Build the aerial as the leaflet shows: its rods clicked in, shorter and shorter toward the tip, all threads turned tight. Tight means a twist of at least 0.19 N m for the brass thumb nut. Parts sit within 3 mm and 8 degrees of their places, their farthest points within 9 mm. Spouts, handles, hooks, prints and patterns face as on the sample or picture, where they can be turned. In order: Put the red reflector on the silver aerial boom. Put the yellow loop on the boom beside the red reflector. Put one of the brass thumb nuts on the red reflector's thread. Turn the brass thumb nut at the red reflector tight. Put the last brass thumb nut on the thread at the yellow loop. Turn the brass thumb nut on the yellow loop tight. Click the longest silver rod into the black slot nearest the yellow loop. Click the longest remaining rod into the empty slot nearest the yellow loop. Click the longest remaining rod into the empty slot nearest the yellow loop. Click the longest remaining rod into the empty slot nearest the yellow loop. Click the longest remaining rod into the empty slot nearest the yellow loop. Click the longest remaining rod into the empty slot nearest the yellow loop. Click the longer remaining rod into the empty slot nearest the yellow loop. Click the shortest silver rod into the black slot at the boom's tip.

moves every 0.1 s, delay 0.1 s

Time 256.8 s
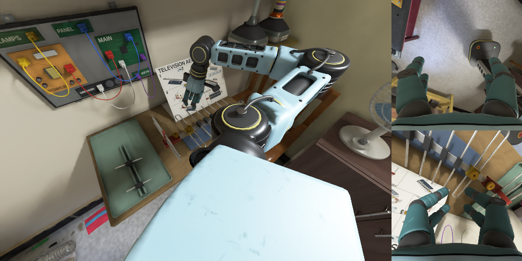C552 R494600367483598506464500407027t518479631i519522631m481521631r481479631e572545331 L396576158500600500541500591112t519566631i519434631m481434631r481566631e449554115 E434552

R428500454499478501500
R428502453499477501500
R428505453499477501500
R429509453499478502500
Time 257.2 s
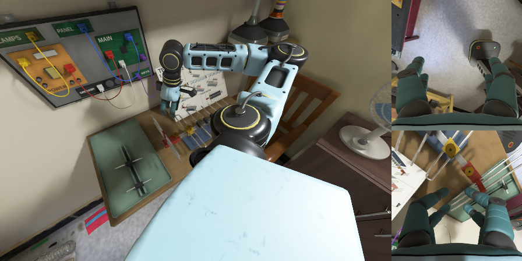C552 R471600353483599502486500401027t518479631i519522631m481521631r481479631e557548345 L396576158500600500541500591112t519566631i519434631m481434631r481566631e449554115 E434552

R429513454500478502500
R430517454500478502500
R431523455500479502500e422517512
R433529456500480503500
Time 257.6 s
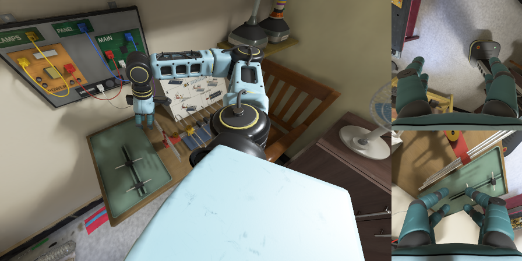C552 R449603340483598497510499401027t518479631i519522631m481521631r481479631e534553355 L396576158500600500541500591112t519566631i519434631m481434631r481566631e449554115 E434552

R436537458500481503500
R442545461500482503500
R451553467500484503500
R462557474500488503500
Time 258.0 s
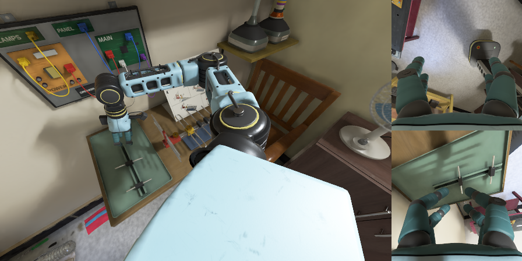C552 R429613327482598493531499405027t518479631i519522631m481521631r481479631e511558355 L396576158500600500541500591112t519566631i519434631m481434631r481566631e450554115 E434552

R475554482500492502500
R485547489500495502500
R492537495
R496528498
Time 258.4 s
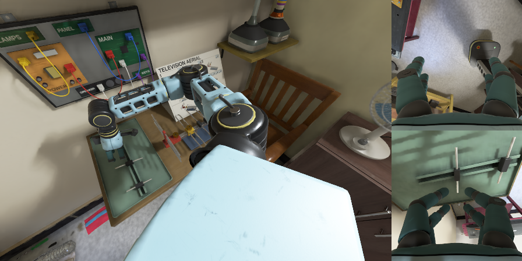C552 R419630320482598491541499409027t518479631i519522631m481521631r481479631e500566352 L396576158500600500541500591112t519566631i519434631m481434631r481566631e450554115 E434552

R499518499501499501500
hold
hold
hold
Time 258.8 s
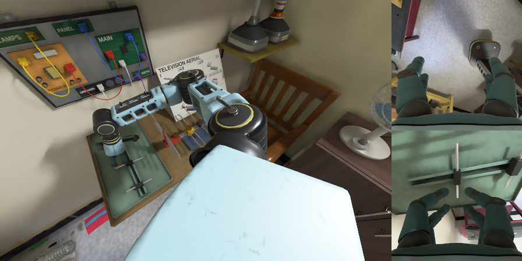C552 R417637320481598491542500409027t518479631i519522631m481521631r481479631e498569351 L396576158500600500541500591112t519566631i519434631m481434631r481566631e450554115 E434552

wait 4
R502499500
hold
hold
hold
R502504500
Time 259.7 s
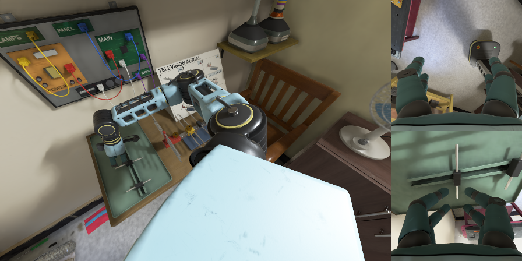C552 R417637320481598492543501410027t518479631i519522631m481521631r481479631e498569351 L396576158500600500541500591112t519566631i519434631m481434631r481566631e450554115 E434552

R502508500499500500500
R503516500
R503522501
R502524501
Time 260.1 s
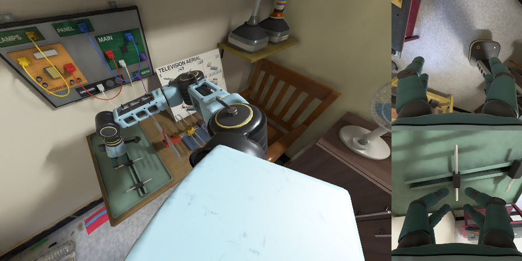C552 R418640320481598491543500410027t518479631i519522631m481521631r481479631e498570350 L396576158500600500541500591112t519566631i519434631m481434631r481566631e450554115 E434552

R502523500e496505497
R501517500e496504497
R502512500
R501507500
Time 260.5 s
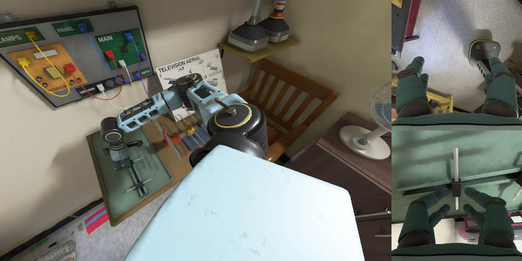C552 R418647320481598491543500410027t518479631i519522631m481521631r481479631e498572350 L396576158500600500541500591112t519566631i519434631m481434631r481566631e450554115 E434552

hold
hold
hold
hold
Rt500504500i500496500m500496500r500505500
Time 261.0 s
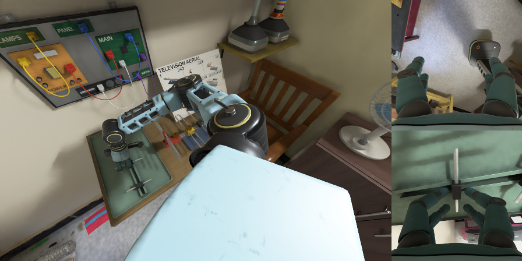C552 R418649320481598491543500410027t518479631i519522631m481521631r481479631e497573349 L396576158500600500541500591112t519566631i519434631m481434631r481566631e450554115 E434552

hold
Rt500504500i500496500m500496500r500505500
Rt500504500i500496500m500496500r500505500
Rt500504500i500496500m500496500r500505500
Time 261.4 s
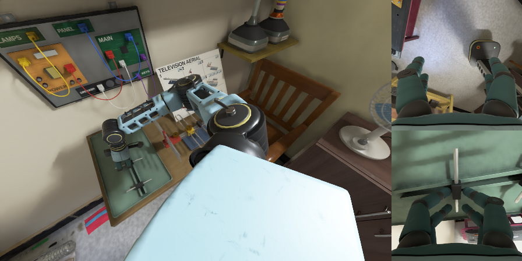C552 R418649320481598491543500410019t518483631i519518631m481517631r481483631e497573349 L396576158500600500541500591112t519566631i519434631m481434631r481566631e450554115 E434552

Rt500504500i500496500m500496500r500505500
Rt500504500i500496500m500496500r500505500
Rt500499500i500501500m500496500r500505500
Rm500496500r500505500
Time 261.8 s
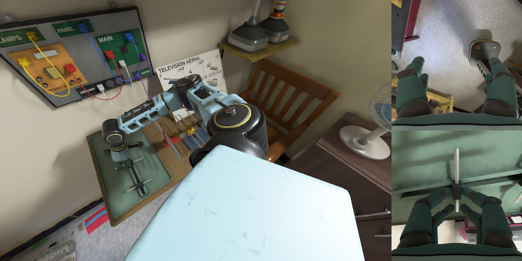C552 R418649320481598491543500410013t518486631i519516631m481513631r481489631e497573349 L396576158500600500541500591112t519566631i519434631m481434631r481566631e450554115 E434552

Rm500496500r500505500
Rm500496500r500505500
Rm500496500
Rt500505498i500492497m500493497r500507496
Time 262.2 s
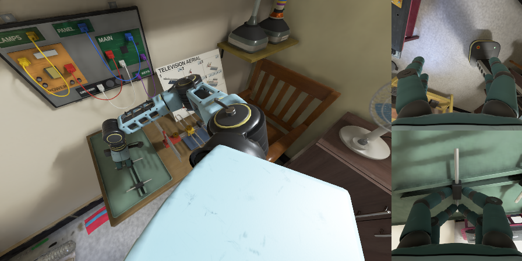C552 R418649320481598491543500410016t518484631i519517631m481509631r481494631e497573349 L396576158500600500541500591112t519566631i519434631m481434631r481566631e450554115 E434552

Rt500517493i500474488m500476486r500524485
Rt500501500i500499500m500496499r500502499
Rt500511496i500483493m500481491r500519490
Rt500521488i500468480m500467477r500533476
Rt500528482i500459469m500460465r500540464
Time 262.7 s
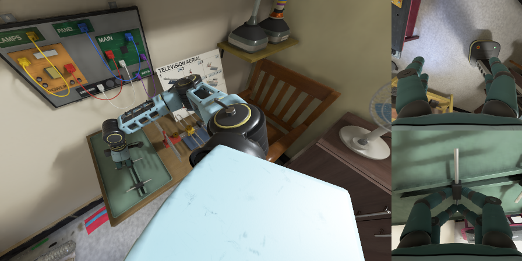C552 R418649320481598491543500410012t518486630i519514630m481507631r481495631e497573349 L396576158500600500541500591112t519566631i519434631m481434631r481566631e450554115 E434552

Rt500527483
Rt500526484m500460465
Ri500459469r500539465
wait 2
R501494500
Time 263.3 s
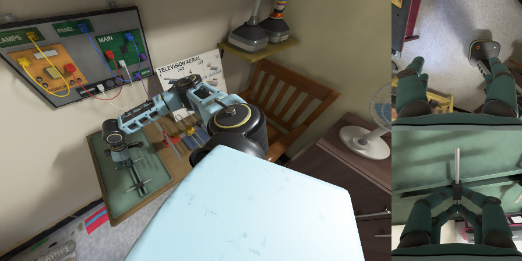C552 R418649320481598491543500410009t518488629i519514630m481506630r481497630e497573349 L396576158500600500541500591112t519566631i519434631m481434631r481566631e450554115 E434552

R502487500
R502474500
R503461501
R506445504500501500500
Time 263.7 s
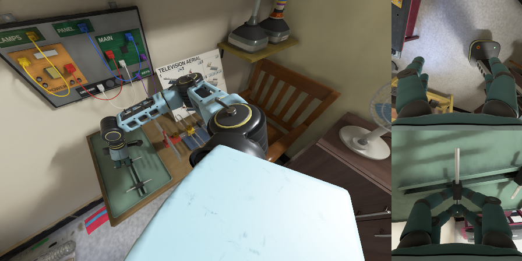C552 R418644320481598491543500409009t518488629i519514630m481506630r481497630e498571350 L396576158500600500541500591112t519566631i519434631m481434631r481566631e450554115 E434552

R512434507500503499500
R522428514500506499500
R533429520500509498500
R544435527500512498500
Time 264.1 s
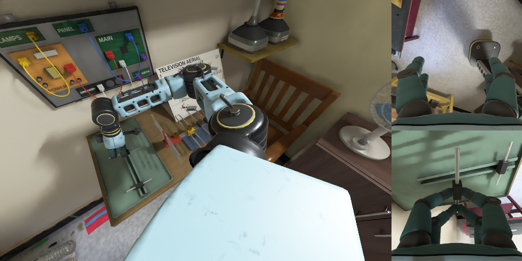C552 R422624322481598492539500408009t518489629i519514630m481506630r481497630e503565353 L396576158500600500541500591112t519566631i519434631m481434631r481566631e450554115 E434552

R553442532500514498500
R559451537500516497500
R564458539500518497500
R567466541500519497500
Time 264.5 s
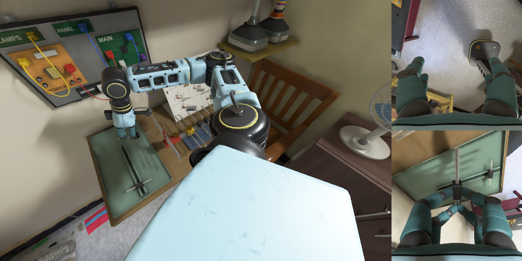C552 R438606332481598495524500403009t518489629i519514630m481506630r481497630e519557356 L396576158500600500541500591112t519566631i519434631m481434631r481566631e450554115 E434552

R569472543500520498500t500525485i500459468
R571478543500520498500
R572483544500521498500e572486472
R573487544500521498500e567490466
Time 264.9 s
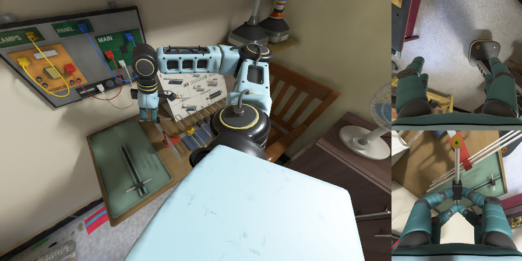C552 R459598345482598499503500400009t518488629i519514630m481506630r481497630e542550352 L396576158500600500541500591112t519566631i519434631m481434631r481566631e450554115 E434552

R573491545500521498500e562494462
R573495545500521498500
R573498545500521499500
R574500545501521499500
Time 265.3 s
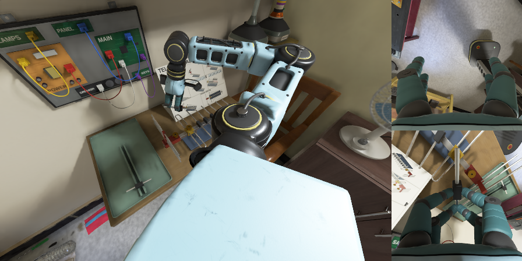C552 R481595359483599503481500402009t518488629i519514630m481506630r481497630e562547341 L396576158500600500541500591112t519566631i519434631m481434631r481566631e449554115 E434552

R574503545501522499500
R574506545501522499500e529499464
R574509545501522500500
R573512545501521500500
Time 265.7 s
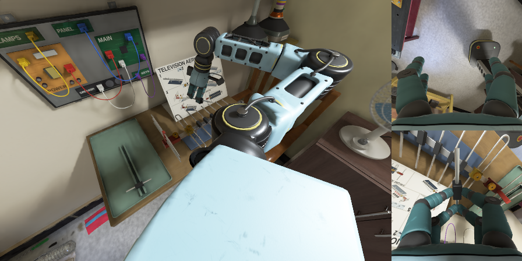C552 R503596374485599507459500409009t518488629i519514630m481506630r481497630e574546328 L396576158500600500541500591112t519566631i519434631m481434631r481566631e449554115 E434552

R573515545501521500500
R573518545501521500500
R572521544502521500500e506505490
R571525543502520500500
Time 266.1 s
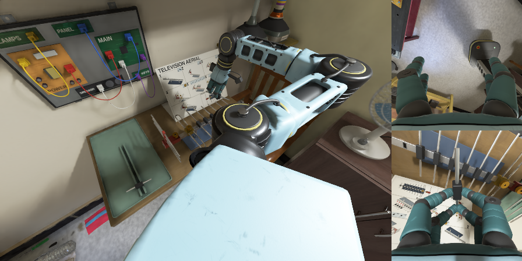C552 R525601387485598510440499420009t518488629i519514630m481506630r481497630e579546321 L396576158500600500541500591112t519566631i519434631m481434631r481566631e449554115 E434552

R569529542502520501500
R564534539502519501500
R558537535502517500500
R545538527502513500500
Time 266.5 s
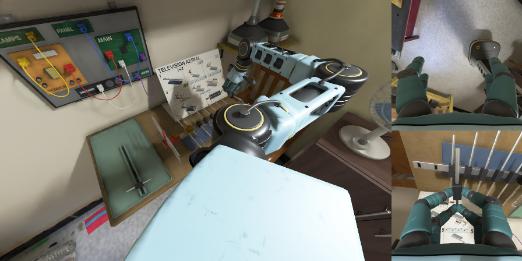C552 R546610400486598514425499434009t518488629i519514630m481506630r481497630e579549320 L396576158500600500541500591112t519566631i519434631m481434631r481566631e449554115 E434552

R534537520502509499500
R521530512501506499500
R512523506
Rt500525486i500459467
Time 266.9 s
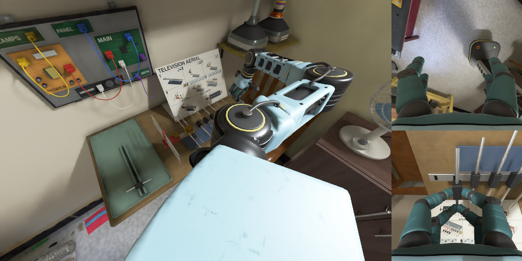C552 R556621406487598516419499442009t518488629i519514630m481506630r481497630e577552323 L396576158500600500541500591112t519566631i519434631m481434631r481566631e449554115 E434552

hold
R501502500
hold
hold
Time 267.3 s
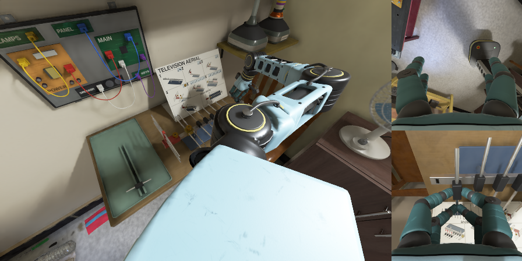C552 R557623407488598517418500442009t518488629i519513630m481506630r481497630e577553324 L396576158500600500541500591112t519566631i519434631m481434631r481566631e449554115 E434552

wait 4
R499500499
hold
hold
hold
R501501499499500500500
R501503499497500500500
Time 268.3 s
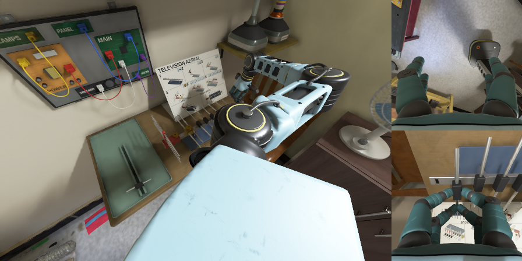C552 R557623407488598517418500442009t518488629i519513630m481506630r481497630e577553324 L396576158500600500541500591112t519566631i519434631m481434631r481566631e449554115 E434552

R501505499496500500500
R500506499496500500500
R500506499497500500500
R500506499
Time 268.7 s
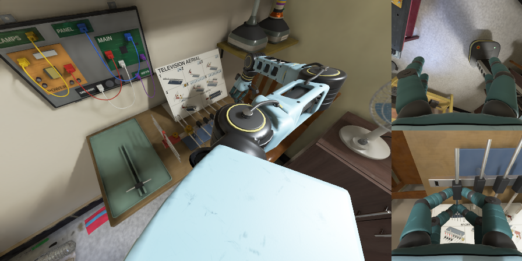C552 R557625406488598513418498443009t518488629i519513630m481506630r481497630e576553326 L396576158500600500541500591112t519566631i519434631m481434631r481566631e449554115 E434552

R500506499
R500506499
R500506499
R500505500
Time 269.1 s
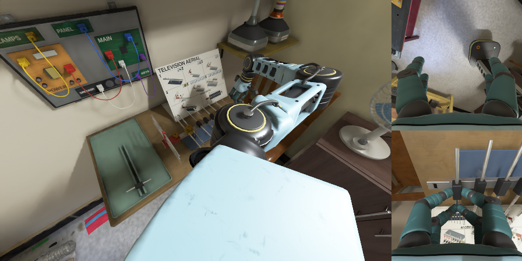C552 R557627406488599512418497442009t518488629i519513630m481506630r481497630e575554327 L396576158500600500541500591112t519566631i519434631m481434631r481566631e449554115 E434552

R500508500
R500513500
R500518500
R501522500t501527484i500461471
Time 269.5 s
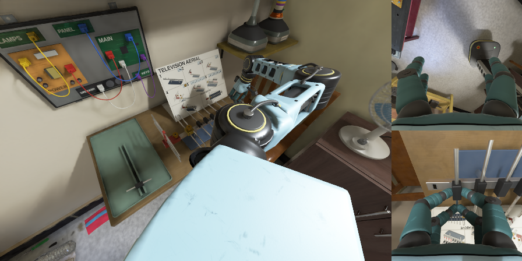C552 R557628407488599512418497442009t518488629i519513630m481506630r481497630e575554328 L396576158500600500541500591112t519566631i519434631m481434631r481566631e449554115 E434552

R501523500
R502521500
R502512500
R503504500
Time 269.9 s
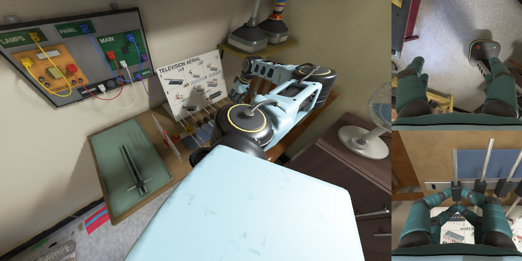C552 R557628408489599512418498442009t518487628i519512628m481506630r481497630e575555330 L396577159500600501541499591112t519566631i519434631m481434631r481566631e450554117 E434552

R503502500
hold
hold
hold
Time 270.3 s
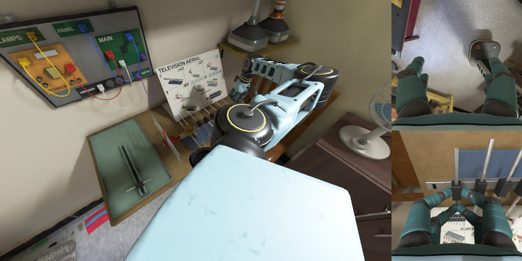C552 R557627407489599511418497442009t519487628i519513629m481506630r481497630e575554328 L396576158500600500542500591112t519566631i519434631m481434631r481566631e449554115 E434552

hold
R501508500
R501513500
R501519499
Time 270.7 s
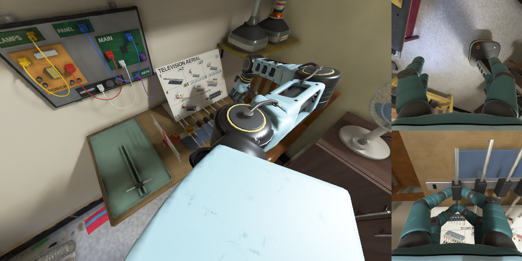C552 R557628407488599512418497442009t519488628i519513629m481506630r481497630e575554328 L396576158500600500541500591112t519566631i519434631m481434631r481566631e449554115 E434552

R501523499
R502524500
R502523500
R503513500
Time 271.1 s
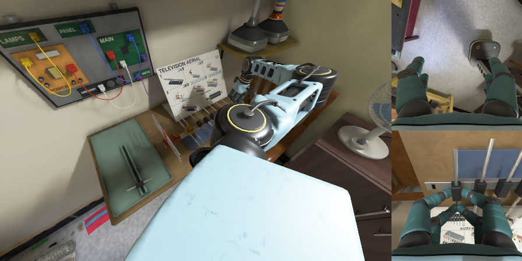C552 R557628408489599512418498442009t518487628i519512628m481506630r481497630e575555330 L396577159500600501541499591112t519566631i519434631m481434631r481566631e450554117 E434552

R502504504500500500500
hold
hold
R502505502501500501500 L501499501
